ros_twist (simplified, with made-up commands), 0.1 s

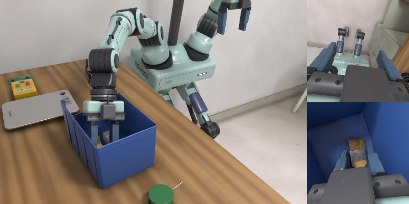R 479 -616 29, 45 -24 -86, -9 -97 23, 42. L 294 -42 221, 0 0 -100, 0 -100 0, 94. Camera 994 -766 476, -75 43 -51, 49 87 1

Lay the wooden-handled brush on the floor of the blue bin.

right_twist: {linear: {x: -0.013, y: 0.006, z: 0.130}, angular: {x: 0.00, y: 0.00, z: 0.00}}
right_gripper: {position: 0.042}
left_twist: {linear: {x: 0.000, y: 0.000, z: 0.000}, angular: {x: 0.00, y: 0.00, z: 0.00}}
left_gripper: {position: 0.094}
